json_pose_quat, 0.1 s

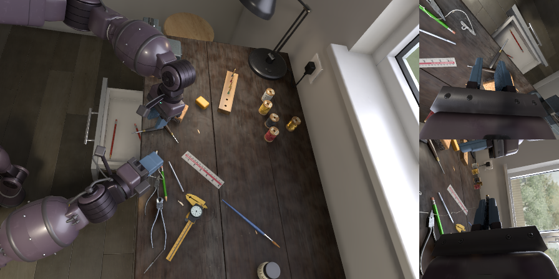R 770 131 905, 54 84 0, 0 0 100, 5. L 740 278 873, -15 -20 -97, -78 62 -1, 26. Camera 797 -232 1639, 11 54 -83, 95 18 25
{"right": {"position": [0.770, 0.131, 0.905], "rotation": [0.200, 0.199, 0.679, 0.678], "gripper": 0.005}, "left": {"position": [0.740, 0.278, 0.873], "rotation": [0.110, 0.429, -0.895, 0.058], "gripper": 0.026}}

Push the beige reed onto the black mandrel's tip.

{"right": {"gripper": 0.004}, "left": {"position": [0.725, 0.295, 0.853], "rotation": [0.107, 0.320, -0.941, 0.039], "gripper": 0.031}}
